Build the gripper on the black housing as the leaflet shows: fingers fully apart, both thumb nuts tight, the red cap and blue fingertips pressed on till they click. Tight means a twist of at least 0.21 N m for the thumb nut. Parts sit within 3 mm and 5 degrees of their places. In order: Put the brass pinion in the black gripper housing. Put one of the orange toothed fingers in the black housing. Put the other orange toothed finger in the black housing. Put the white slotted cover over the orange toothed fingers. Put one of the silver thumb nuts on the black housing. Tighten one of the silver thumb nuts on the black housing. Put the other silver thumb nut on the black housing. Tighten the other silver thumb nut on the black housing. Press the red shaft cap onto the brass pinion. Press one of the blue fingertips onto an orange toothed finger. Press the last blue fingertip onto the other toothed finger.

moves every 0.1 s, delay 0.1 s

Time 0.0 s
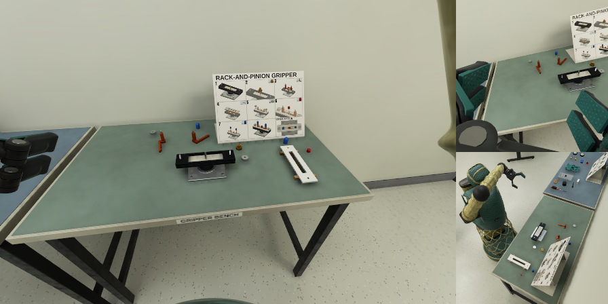C538 R431526295490543590590543489112e541475296 E516538

hold
B500500504
B499500515
B498500530
R499500499 B497500543
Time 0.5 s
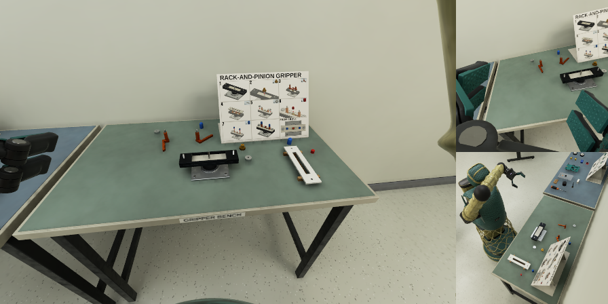C538 R431526295490543590590543489112e541475296 E516538

B497500555
R499500499 B497500564
B496500569
B495500572
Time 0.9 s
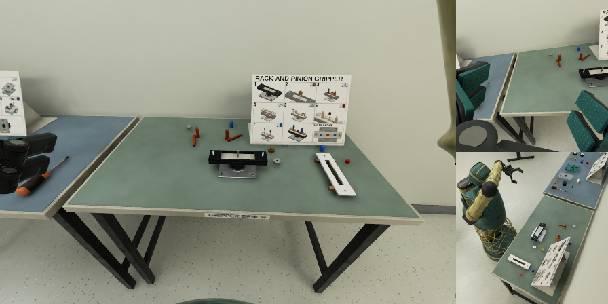C538 R431526294490543590590543489112e541475296 E516538

B496500571
B496500566
B496500558
B497500547
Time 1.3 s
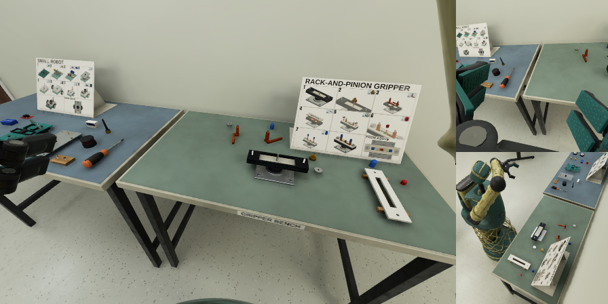C538 R431526294490543590590543489112e541475296 E516538

B498500534
R501500501 B499500520
hold
R501500501
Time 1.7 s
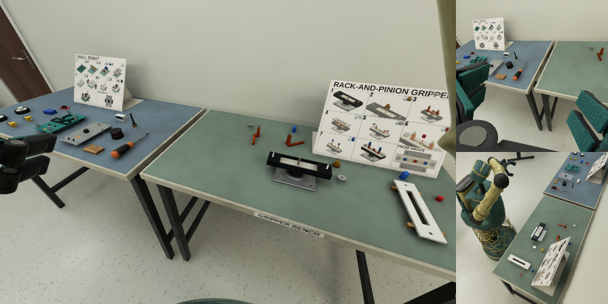C538 R431526294490543590590543489112e541475296 E516538

hold
hold
hold
E499500
E486497
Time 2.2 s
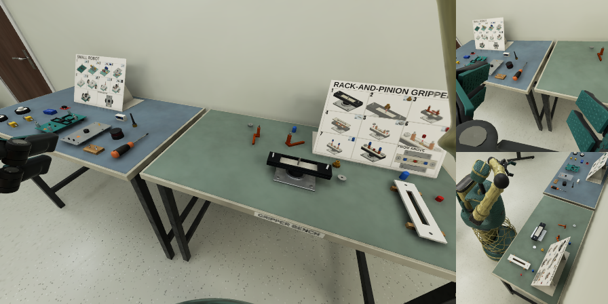C538 R431526295490543590590543489112e541475296 E516538

E458492
E427485
E406481
E404481
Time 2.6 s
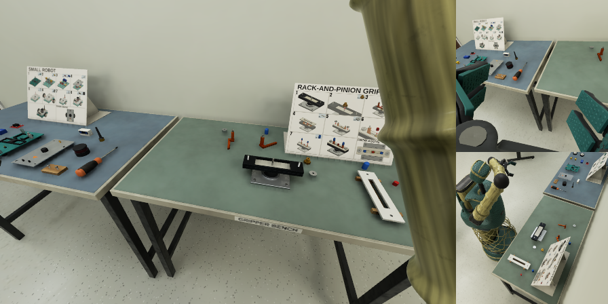C535 R416527275468543584589543512112e522476304 E501535

E424485
hold
hold
hold
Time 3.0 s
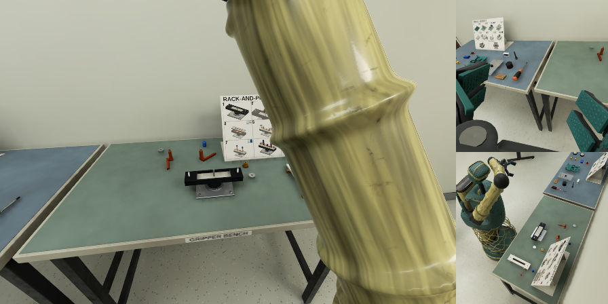C532 R407528251447543573583543535112e502478307 E486532

hold
hold
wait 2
R504502506e512492497
R508504512500500499500e526484494
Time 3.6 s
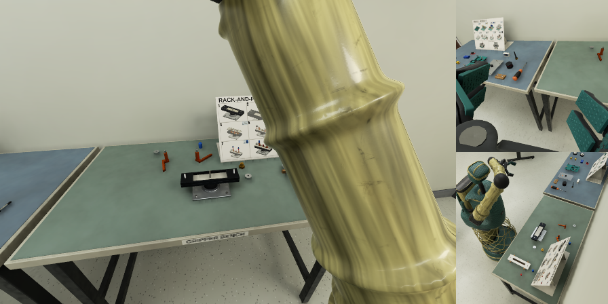C532 R407529252447543573583543535112e504476307 E486532

R515506520500500498497e533486499
R520509528500500497495e525503521
R524512536500500497500e528508530
R526515542500500497500e536507529
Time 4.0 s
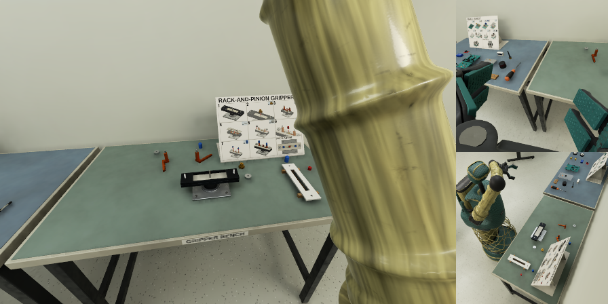C532 R415533264448544573584540536107e517475313 E486532

R529514541501500496500
R529514540500500496495
R528515542500500496500
R528515542500501496500
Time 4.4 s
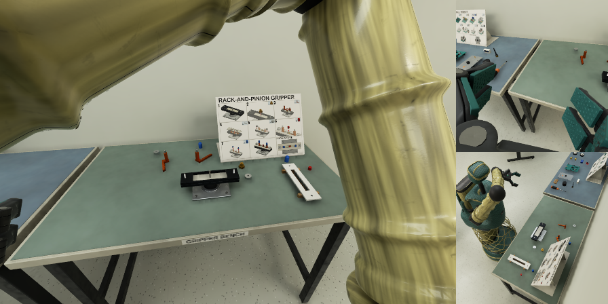C532 R428539282450546573586535537102e534480326 E486532

R529515541500501496500
R528515541500500497496e541523529
R528515542501500497500e543525528
R528515541501500496497e544525523
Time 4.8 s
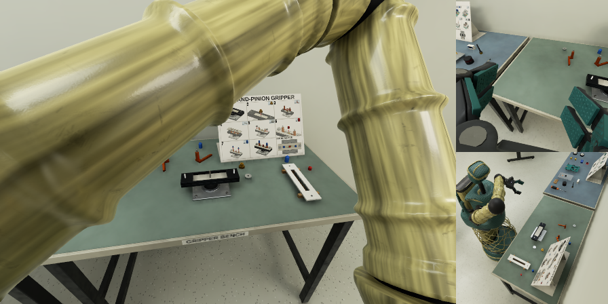C532 R441546301452548573588531537098e553490339 E486532

R528514540500500496500e547527520
R528514541500501496500e548527517
R528515542500501496500e548528514
R528515541501500497495e549530512
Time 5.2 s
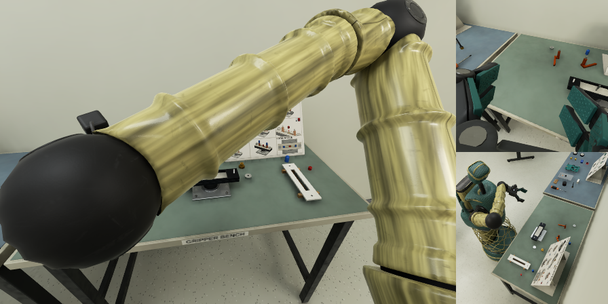C532 R453553320455551574589525537094e574503347 E486532

R528515540501500497500e550531509
R527514542500500496500e548531505
R526514542500500496500e548531502
R527514541500501497496e547532499
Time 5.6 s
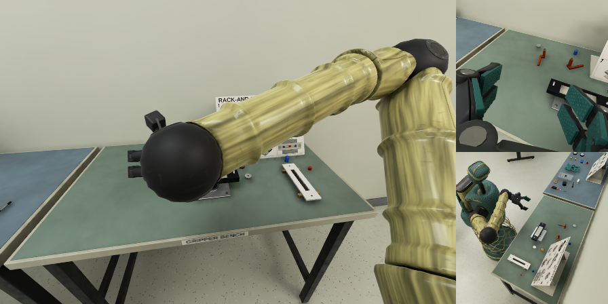C532 R465560338458553574590520537089e596517350 E486532

R529515540501500497500
R529515540501500497500
R529515541501500497500
R527514541501500497500
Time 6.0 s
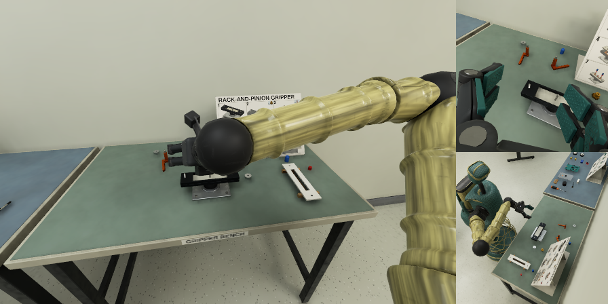C532 R478566357460554574591515538085e617531347 E486532

R528515541501500497500
R528515541501500496500
R527514541501500496500e530526488
R527514541500500497500e527526487
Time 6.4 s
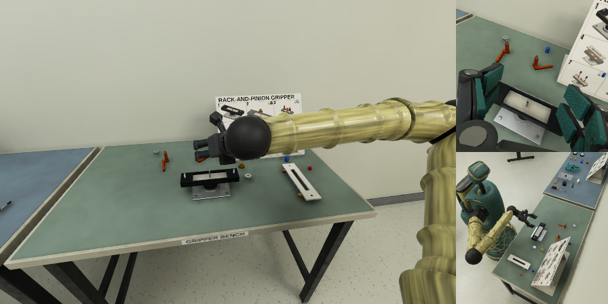C532 R491573375463555575592510538085e632543341 E486532

R528515541500500497500
R528515541501500497500
R527514541501500497500
R527514541501501497500
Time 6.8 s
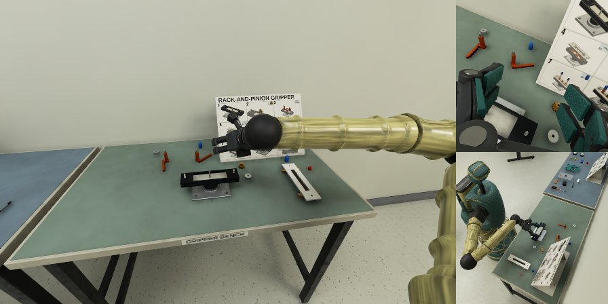C532 R503580394466557575592505539085e642552335 E486532

R527514540501501497500
R525514538501500497500
R519517529501500497500
R512520519
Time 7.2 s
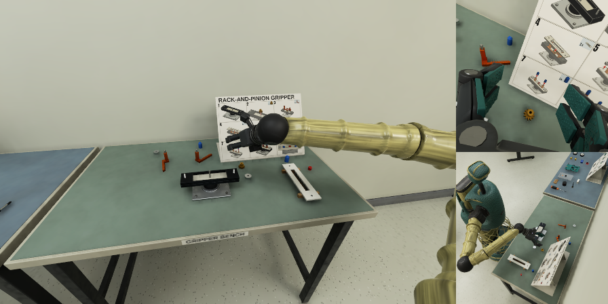C532 R514587410469558575592500538085e647557331 E486532

R505517509e503511500
R501511502
R499506499
hold
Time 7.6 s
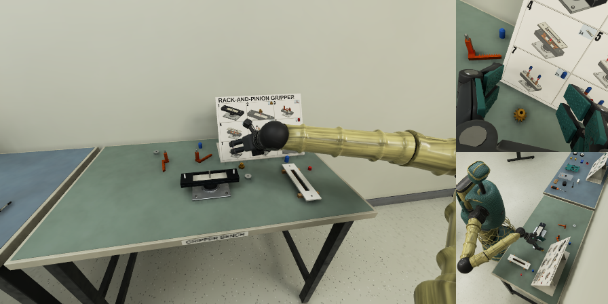C532 R516593412469557576593500538085e648560331 E486532

hold
hold
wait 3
R498499499
hold
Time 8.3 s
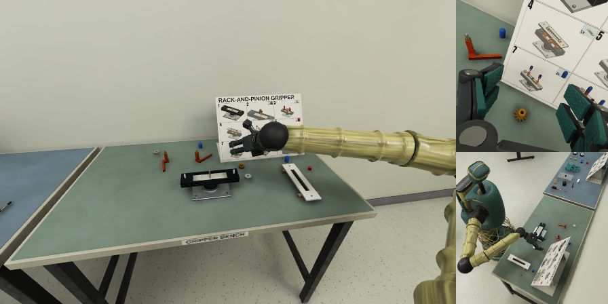C532 R516593412469557576593500538085e648560331 E486532

hold
R501500500
hold
R500502500500500500475
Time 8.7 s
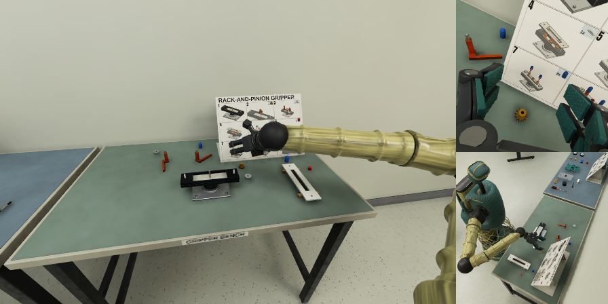C532 R516593412469557576593500538085e648560331 E486532

R499506501
R499515503500500500460
R499524505499500500468
R499528504500500500485
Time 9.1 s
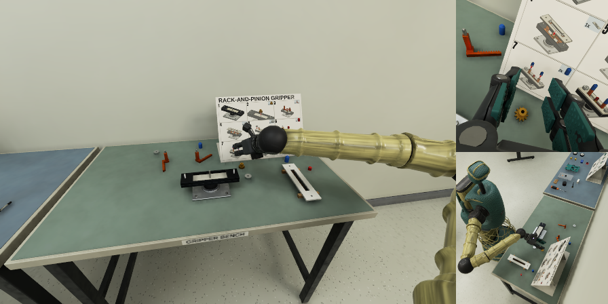C532 R516600414469558575593500538033e647562332 E486532

R499527502
R500521500
R500514499
R499507499
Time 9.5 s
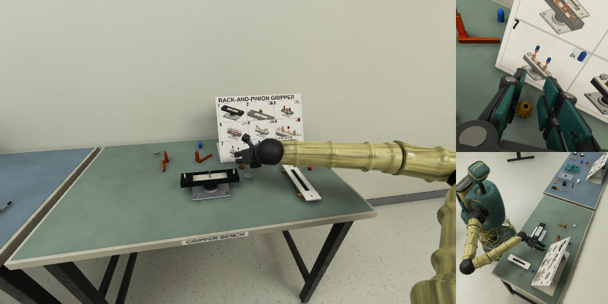C532 R516609414469557576593500538028e647565333 E486532

R499502500
hold
R500500500500499500472
hold
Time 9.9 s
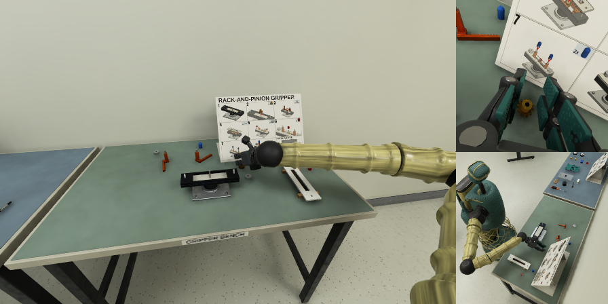C532 R516610414469557576592500538028e647566333 E486532

hold
hold
R499499499
R499496499
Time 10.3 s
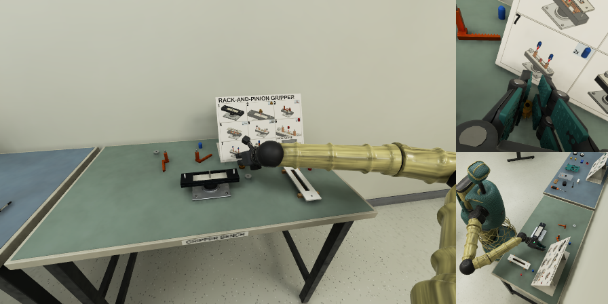C532 R516610414468557575592500539013e647566333 E486532

R499492500
R500488500
R500486500
R500488499
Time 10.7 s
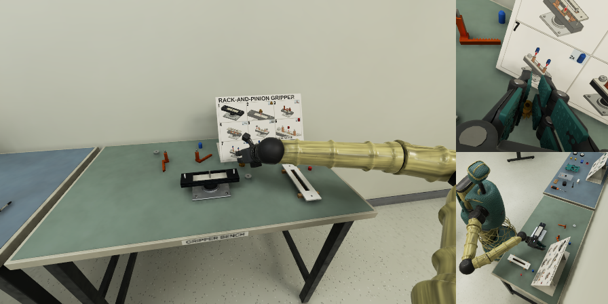C532 R516605414468557575592500539013e647564332 E486532

R499492499e499499500
R499496500e498501501
Re499503501
hold
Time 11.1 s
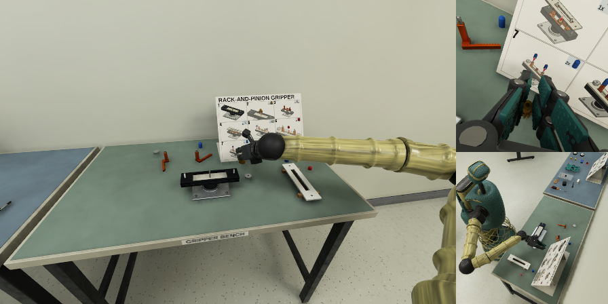C532 R515603414468558575592500539013e647564332 E486532

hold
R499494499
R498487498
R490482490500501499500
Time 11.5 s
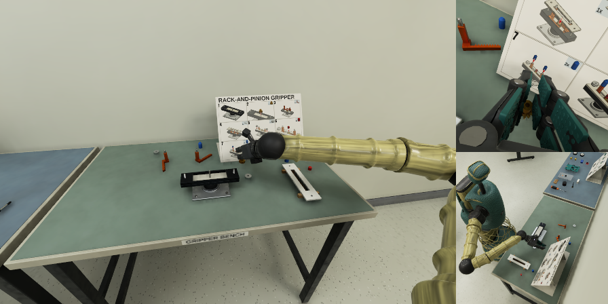C532 R515601414468557575592500539013e647563332 E486532

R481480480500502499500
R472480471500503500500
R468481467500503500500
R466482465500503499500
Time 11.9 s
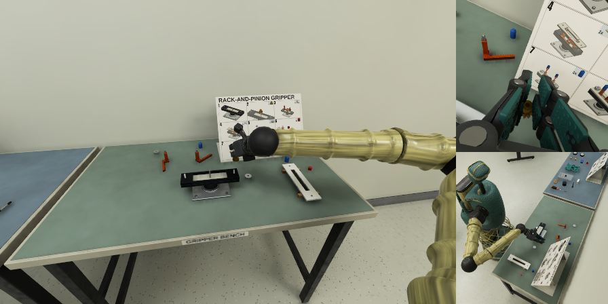C532 R504592403471557577594500535012e639556339 E486532

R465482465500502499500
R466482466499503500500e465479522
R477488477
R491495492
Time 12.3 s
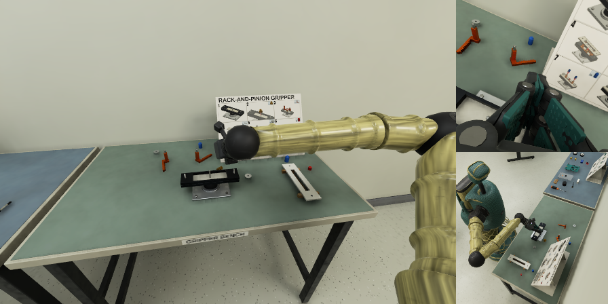C532 R491585389474558577595500532000e627547347 E486532

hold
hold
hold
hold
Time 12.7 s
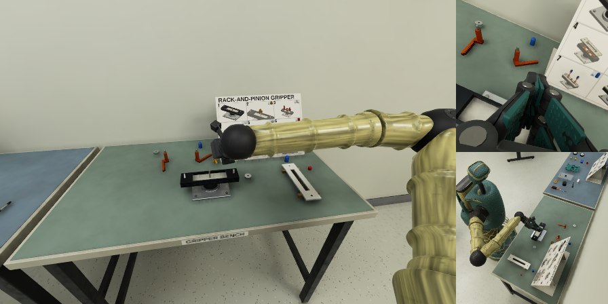C532 R491585389474558577595500532000e626547347 E486532

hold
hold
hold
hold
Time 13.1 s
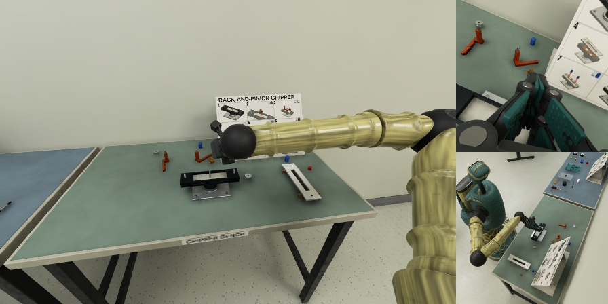C532 R491585389474558577595500532000e626547347 E486532

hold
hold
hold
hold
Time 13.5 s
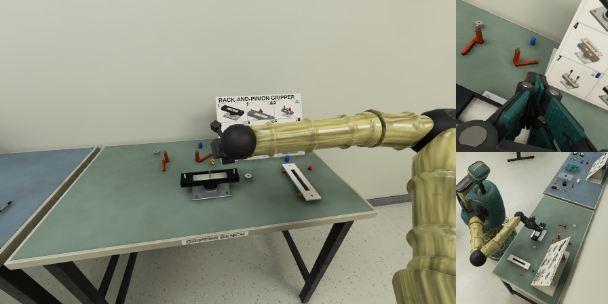C532 R491585389474558577595500532000e626547347 E486532

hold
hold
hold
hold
